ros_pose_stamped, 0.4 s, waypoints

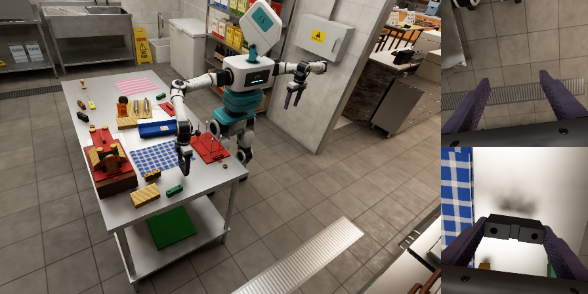R 383 -652 70, 0 0 -100, 100 -8 0, 88. L 372 124 263, -1 0 -100, -1 100 0, 80. Base. Camera 1237 -1081 1005, -61 48 -63, 54 83 10
right_pose: {position: {x: 0.3828, y: -0.6521, z: 0.0702}, orientation: {x: -0.735, y: -0.678, z: 0.000, w: 0.001}}
right_gripper: {position: 0.0878}
left_pose: {position: {x: 0.3723, y: 0.1241, z: 0.2626}, orientation: {x: 0.004, y: -1.000, z: 0.000, w: 0.003}}
left_gripper: {position: 0.0803}
base: {forward: 0.0000, left: 0.0000, turn_left: 0.000}

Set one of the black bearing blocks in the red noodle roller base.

right_pose: {position: {x: 0.3600, y: -0.5811, z: 0.1651}, orientation: {x: -0.868, y: -0.496, z: -0.004, w: 0.012}}
right_gripper: {position: 0.0776}
left_pose: {position: {x: 0.3717, y: 0.1249, z: 0.2626}, orientation: {x: 0.004, y: -1.000, z: 0.001, w: 0.002}}
base: {forward: -0.0001, left: 0.0001, turn_left: 0.000}
